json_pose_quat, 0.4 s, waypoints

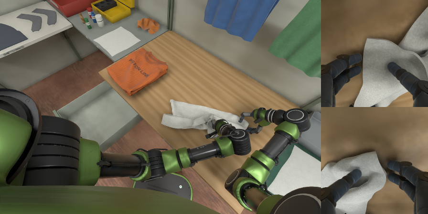R 512 -358 824, 0 17 -98, -62 -77 -14, 42, tips 0 -30 146, 12 29 147, -12 29 146. L 429 -208 823, 23 -9 -97, 80 58 14, 42, tips 0 30 146, 12 -29 146, -12 -29 147. Base. Head 15 60. Camera 97 15 1557, 48 13 -87, 26 -97 0
{"right": {"position": [0.512, -0.358, 0.824], "rotation": [0.082, -0.940, 0.329, 0.028], "gripper": 0.042, "thumb": [0.000, -0.030, 0.146], "index": [0.012, 0.029, 0.147], "middle": [-0.012, 0.029, 0.146]}, "left": {"position": [0.429, -0.208, 0.823], "rotation": [0.126, 0.460, 0.879, 0.013], "gripper": 0.042, "thumb": [0.000, 0.030, 0.146], "index": [0.012, -0.029, 0.146], "middle": [-0.012, -0.029, 0.147]}, "base": [0.000, 0.000, 0.000], "head": [0.262, 1.049]}

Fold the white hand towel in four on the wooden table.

{"right": {"position": [0.513, -0.357, 0.819], "gripper": 0.043, "thumb": [0.000, -0.031, 0.146], "middle": [-0.012, 0.030, 0.146]}, "left": {"position": [0.430, -0.208, 0.821], "rotation": [0.127, 0.460, 0.879, 0.013], "index": [0.012, -0.029, 0.147]}, "head": [0.261, 1.049]}
